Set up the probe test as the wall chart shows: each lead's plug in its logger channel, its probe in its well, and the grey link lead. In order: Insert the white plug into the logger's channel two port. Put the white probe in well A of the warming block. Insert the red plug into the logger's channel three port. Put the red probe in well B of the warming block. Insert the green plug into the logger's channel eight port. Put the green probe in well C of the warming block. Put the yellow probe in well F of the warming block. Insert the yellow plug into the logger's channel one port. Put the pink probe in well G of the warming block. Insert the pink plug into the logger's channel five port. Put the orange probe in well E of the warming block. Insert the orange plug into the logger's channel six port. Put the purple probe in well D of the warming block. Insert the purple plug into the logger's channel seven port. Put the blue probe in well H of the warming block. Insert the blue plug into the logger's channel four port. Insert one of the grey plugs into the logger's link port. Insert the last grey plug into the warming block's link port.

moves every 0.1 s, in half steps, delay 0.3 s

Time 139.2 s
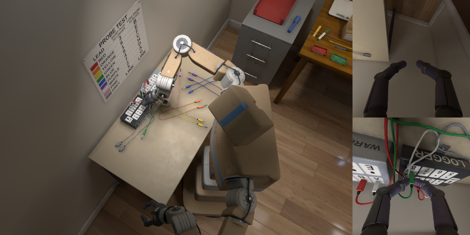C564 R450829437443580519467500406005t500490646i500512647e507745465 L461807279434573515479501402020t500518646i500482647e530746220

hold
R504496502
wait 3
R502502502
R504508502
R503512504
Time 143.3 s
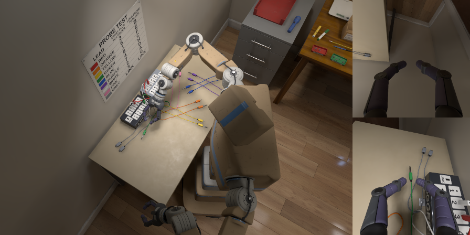C564 R457827402456564438415492552020t500481646i500518647e525764485 L461807279434573515479501402020t500518646i500482647e530746220

hold
hold
hold
R497510494t500498500i500502500
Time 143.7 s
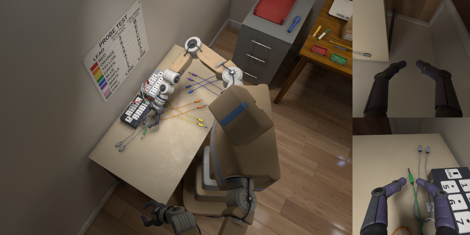C564 R455833400452560437421501561020t500481646i500518647e524769483 L461807279434573515479501402020t500518646i500482647e530746220

R490522487
R485532478
R481534475
R486534482
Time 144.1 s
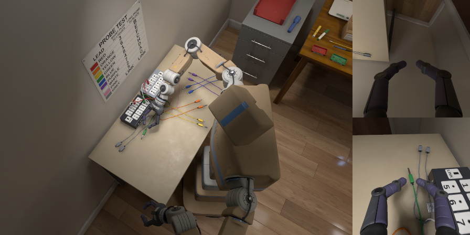C564 R455834399451560436421501561021t500481646i500519647e524770483 L461807279434573515479501402020t500518646i500482647e530746220

R495532491
R500522498
R502512500
R502504500
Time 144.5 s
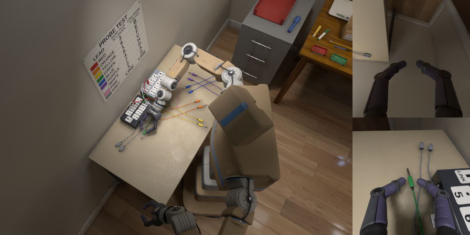C564 R451842395452560436421501561024t500479646i500520647e519775478 L461807279434573515479501402020t500518646i500482647e530746220

hold
hold
R502502500500500500500t500505500i500495500
hold
